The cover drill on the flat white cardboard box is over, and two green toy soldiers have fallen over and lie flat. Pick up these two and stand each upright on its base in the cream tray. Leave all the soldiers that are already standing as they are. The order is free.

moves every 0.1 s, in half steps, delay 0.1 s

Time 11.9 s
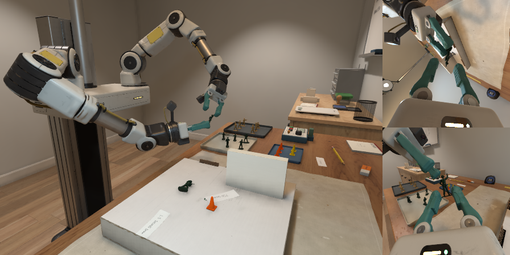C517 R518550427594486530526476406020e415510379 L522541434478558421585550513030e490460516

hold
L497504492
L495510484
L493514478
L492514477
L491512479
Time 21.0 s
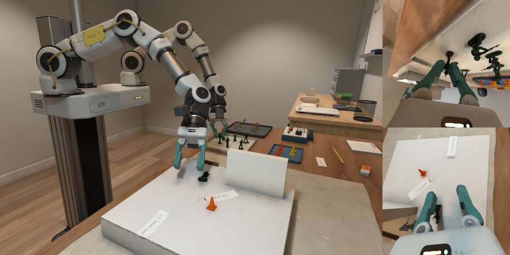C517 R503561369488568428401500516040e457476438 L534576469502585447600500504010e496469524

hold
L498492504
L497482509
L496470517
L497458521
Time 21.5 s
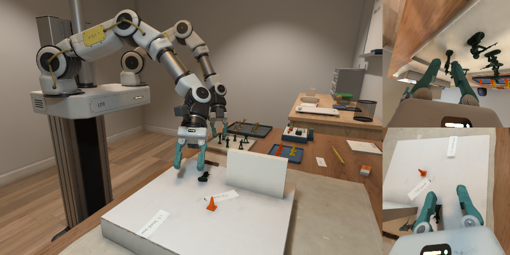C517 R503561369488568428401500516040e457476438 L534575469502585447600500504022e495467524

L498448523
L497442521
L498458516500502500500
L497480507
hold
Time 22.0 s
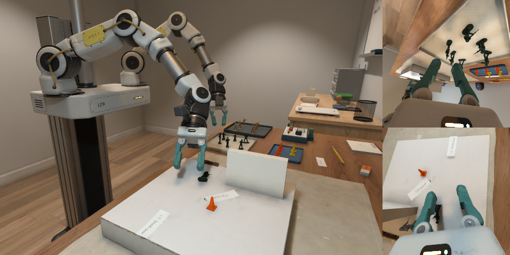C517 R503561369488568428401500516040e457476438 L534563474502585447600500504022e489459527

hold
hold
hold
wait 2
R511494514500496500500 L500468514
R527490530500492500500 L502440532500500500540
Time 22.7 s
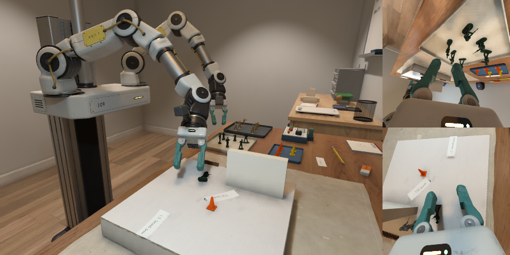C517 R503561369488568428401500516040e457476438 L534563474502585447600500503022e489459526

R539490546502488499500 L505432559500500500540
R542496551502488499500 L507442581500500500540
R539502542499490498500 L509452596500500500540
R528508529 L510460601500500500524
R512506516500498500500 L509466603
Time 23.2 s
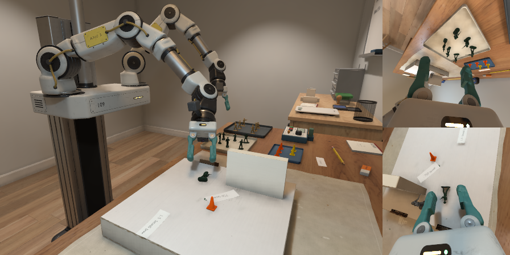C517 R512560379494568427400500508040e458477442 L535549490502585447600499503062e480450532

L509468603
L508468602
L509468596
L507472581501500502500e489508543
L504478562e483520580
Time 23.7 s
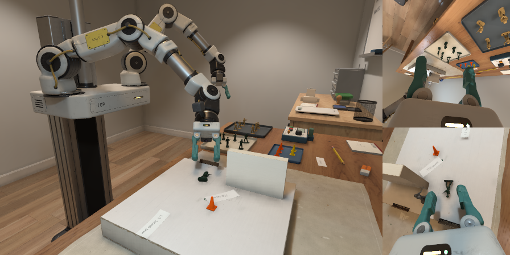C517 R514561381495568427400500507040e458478442 L538541515503585447600499503072e475448539

L503482538e482522576
hold
L498496501
R498500497
hold
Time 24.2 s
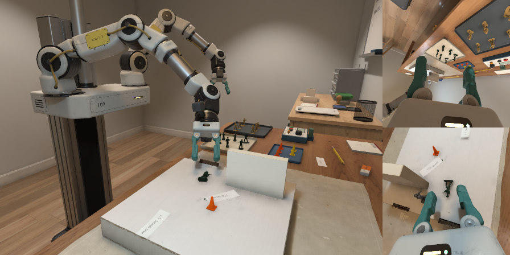C517 R514561382495568427400500507040e458478442 L539538524502585448600500503072e472451551

hold
R496506491500498500496
R496518479
R494526473500498500500
R495526474501498497500
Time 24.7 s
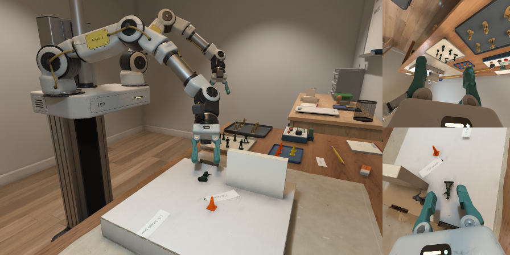C517 R514563380495568427400500506040e459480441 L539538524502585447600500503072e472451551

R495524482
R496520491
R498514497500498500500
R499506498
hold
